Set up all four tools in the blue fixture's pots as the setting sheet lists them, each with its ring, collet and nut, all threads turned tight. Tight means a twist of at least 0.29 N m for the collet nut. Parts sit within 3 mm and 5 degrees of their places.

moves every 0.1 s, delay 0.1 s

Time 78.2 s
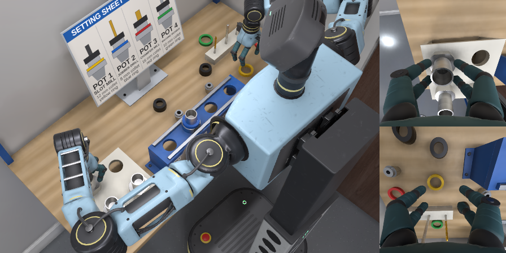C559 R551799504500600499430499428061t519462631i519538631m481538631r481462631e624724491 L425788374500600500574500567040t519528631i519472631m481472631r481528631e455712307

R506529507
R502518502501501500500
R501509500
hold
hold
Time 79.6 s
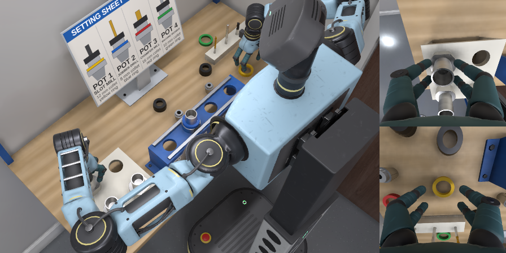C559 R554811508500600500429500430061t519462631i519538631m481538631r481462631e623727490 L424788374500600500574500567040t519528631i519472631m481472631r481528631e455712307

R500520498 L500499499500499500500t500488500i500512500m500512500r500488500
R500529498e490509502 Lt500488500r500488500
R500531498 Lt500489500i500512500m500512500r500489500
R500526499 L501500499500499500500t500497498i500505498m500506498r500494497
R501519499 Lt500487493i500520490m500520490r500478489
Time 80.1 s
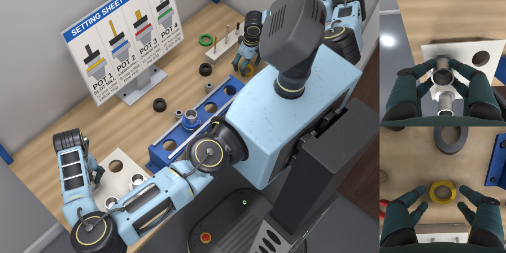C559 R554820507500600500429500430061t519462631i519538631m481538631r481462631e620730491 L424788374500600500574500568020t519518632i519482632m481482632r481518632e455712307

R501511499 Lt500476486i500534478m500535478r500465477
Lt500473485i500538475m500538474r500462474
hold
R501501500500499500500 L501498499500501500500t498478488r500463474
Lt497481490i500533479m500532480r500466478
Lt497486494i500526486m500524487r500473485
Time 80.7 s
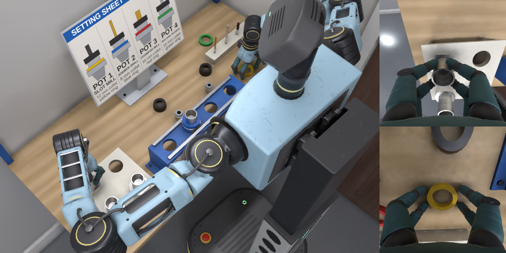C559 R553824507500600500429500430060t519462631i519538631m481538631r481462631e619732491 L424789374500600500573500568012t521513628i519485629m481487629r481515630e455712307

Rr500501500 L501498500500501500500t497485493i500527485m500526485r500471484
L501497500t497482491i500531481m500530482r500468480
L501490499t497479489i500535478m500533478r500464477
L501481499t497478488i500536476m500535476r500463474
L501464500
L501449501
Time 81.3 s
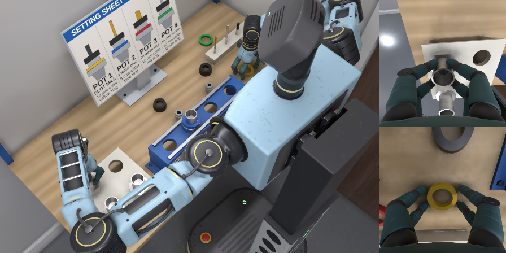C559 R553824507500600500429500429060t519462631i519538631m481538631r481462631e619732491 L424788373501600499574500567012t521513628i519485629m481486629r481515630e455712307

Rm500501500 L502432501
L503426502
L509430505
L517442510
L531456519
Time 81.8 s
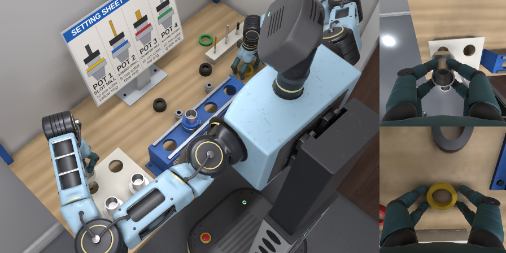C559 R553824507500600500429500429060t519462631i519538631m481538631r481462631e619732491 L424765374500600500574500567012t521513628i519485629m481487629r481515630e457712304

Rm500501500 L544468527
L555478533
L560486536
L563492538
L563496538e479480536
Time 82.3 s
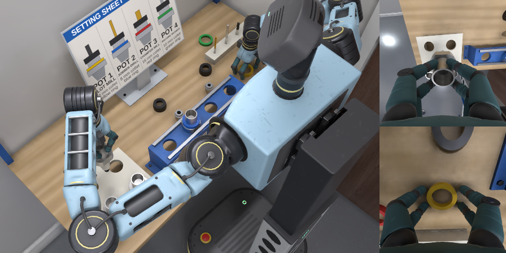C559 R553824507500600500429500429060t519462631i519538631m481538631r481462631e619732491 L440754384500600499574501567012t521513628i519485629m481487629r481515630e452708310

R502501499i500499500 L564498538e478476542
L563499538e479472550
L563500537e481472556
L562502537e485472564
Rm500501501r500500501 L556504533e489478561
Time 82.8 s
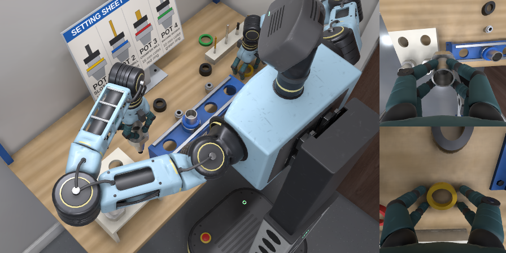C559 R553824507500600500429500429060t519462631i519538631m481538631r481462631e619731491 L464754400500600499574501567012t521513628i519485629m481487629r481515630e444699327

L549505528e494482556
L536505520e497489541
Rr500499500 L524504513e499494528
R502502499500500500500 L513502506e500498515
Rr500498500 Le500499505
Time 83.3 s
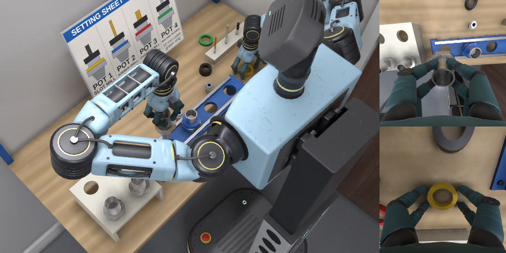C559 R553823507500600500429500429060t519462631i519538631m481539632r481463631e619731491 L482758411500600499574501567012t521513628i519485629m481487629r481515630e441693348

hold
L501496500
Rm500500499r500498500
Rr500497500
Rm500499499
Rm500499500
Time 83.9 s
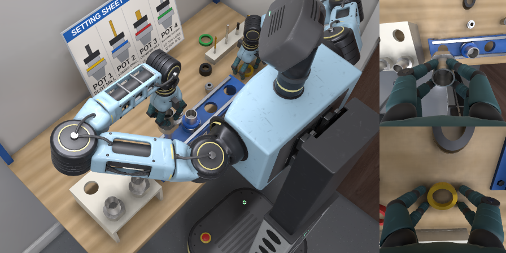C559 R553824507500600500429500429060t519462631i519538631m481539631r481463631e619731491 L483759411501600499574500567012t521513628i519485629m481487629r481515630e441693349

Ri500501500
Rr500497500
L501500500
L500510501501500501500
Rr500497500 L500523501
L500535500
Rt499500500 L501541499e498516511
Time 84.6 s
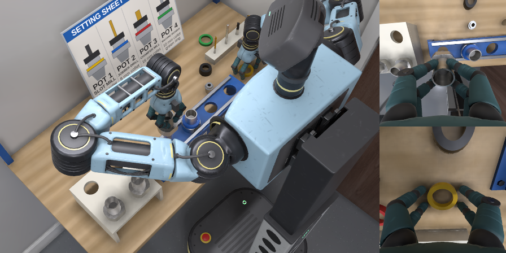C559 R553824507500600500429500429060t519462631i519538631m481538631r481461631e619731491 L483764412500600500574500567012t521513628i519485629m481487629r481515630e440694350

L502543499e498516512
Rt499500501r500500501 L502540498e499514511
L502535498
Ri500501501 L502529498
Rr500501500 L502523499
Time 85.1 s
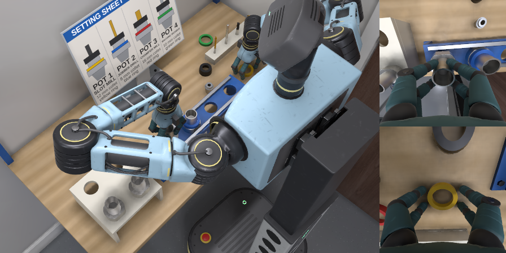C559 R554824507500600500429500429060t518462631i519538631m481538631r481460631e619731491 L483782412500600500574500567012t521513628i519485629m481487629r481515630e439701354

L502517499
Rt501500500 L502510500
Rr500501500 L500505500
hold
hold
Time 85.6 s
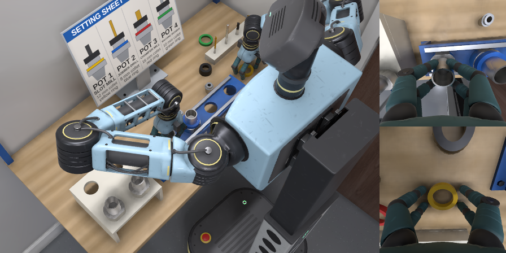C559 R554823507500600500429500429060t519462632i519538632m481538631r481461631e619732491 L483789411500600500574500567012t521513628i519485629m481487629r481515630e439705356

Rt500500499 L500499501
hold
Ri500500499
Rt500505500i500496499m500495500r500505499 L500502501t498483492i500529484m500527484r500470483
L500501501t499494498i500511496m500510496r500489496
Rt500505500i500495500m500495500r500505500 L500499501t500501500i500499500m500499500r500501500
R500501500500499500500t500505500i500495500m500495500r500505500 L499491501t500503500i500497500m500497500r500503500
